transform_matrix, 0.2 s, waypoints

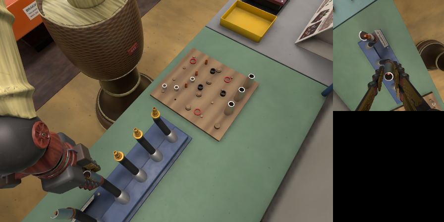R 502 -476 189, 0 -1 -100, -86 50 0, 24. Camera 719 -423 711, -29 33 -90, 82 58 -5
matrix: -0.504 -0.864 0.002 0.502 -0.864 0.504 -0.007 -0.476 0.005 -0.005 -1.000 0.189; gripper: 0.024

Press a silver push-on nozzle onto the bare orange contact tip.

matrix: -0.504 -0.864 0.001 0.501 -0.864 0.504 0.000 -0.475 0.000 -0.001 -1.000 0.175; gripper: 0.012
